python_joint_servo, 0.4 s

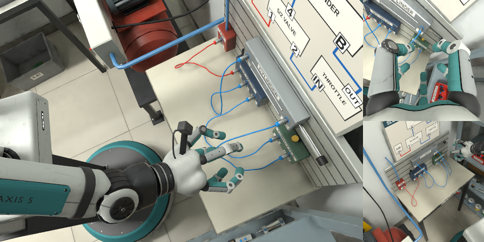R joints 20 11 132 -63 -28 149, 620 -93 323, 80 15 -58, -1 -97 -26, 70, tips 0 -43 146, 41 -13 147, 25 35 146, -26 35 146, -41 -13 147. Torso joints 780. Camera 594 -171 884, -8 31 -95, 96 -23 -16
arm.servo_j([0.350, 0.188, 2.303, -1.095, -0.486, 2.606])
arm.gripper.move(0.070)
arm.move_thumb(0.000, -0.043, 0.146)
arm.move_index(0.041, -0.013, 0.147)
arm.move_middle(0.025, 0.035, 0.146)
arm.move_ring(-0.026, 0.035, 0.146)
arm.move_little(-0.041, -0.013, 0.147)
torso.move(0.780)

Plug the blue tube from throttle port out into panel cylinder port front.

finish()
